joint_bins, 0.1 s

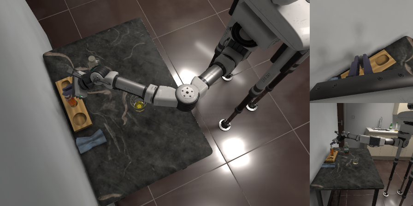R joints -18 96 94 73 116 43 -41, 986 -279 927, 71 -37 -60, -47 -88 -1, 12. Torso joints 558. Base. Camera 926 329 2102, -20 -27 -94, -84 55 2

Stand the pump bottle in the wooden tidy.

128 128 128 128 128 128 128 0 128 128 128 128
